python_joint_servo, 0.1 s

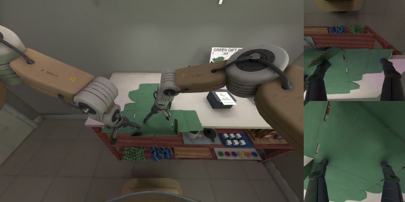R joints 103 -6 -122 74 -51 7 53, 475 -24 816, 23 13 -96, -52 86 0, 126, tips 0 -75 146, 0 76 146. L joints 110 11 -115 122 -71 -14 111, 375 142 855, 34 2 -94, -3 100 1, 126, tips 0 74 146, 0 -73 146. Torso joints 441. Base. Head 0 45. Camera 106 -1 1313, 70 0 -71, 0 -100 0
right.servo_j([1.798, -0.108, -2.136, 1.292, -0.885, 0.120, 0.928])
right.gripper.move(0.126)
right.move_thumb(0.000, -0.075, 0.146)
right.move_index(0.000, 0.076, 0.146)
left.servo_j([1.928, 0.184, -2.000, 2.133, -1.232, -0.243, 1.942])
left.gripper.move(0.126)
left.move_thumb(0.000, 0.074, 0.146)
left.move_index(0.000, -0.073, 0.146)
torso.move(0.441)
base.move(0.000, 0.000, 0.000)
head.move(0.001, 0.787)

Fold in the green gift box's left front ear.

right.servo_j([1.783, -0.137, -2.153, 1.275, -0.896, 0.104, 0.938])
right.gripper.move(0.120)
right.move_thumb(0.000, -0.074, 0.147)
right.move_index(0.000, 0.068, 0.149)
left.servo_j([1.917, 0.149, -1.993, 2.155, -1.245, -0.254, 1.998])
left.move_thumb(0.000, 0.075, 0.146)
left.move_index(0.000, -0.077, 0.145)
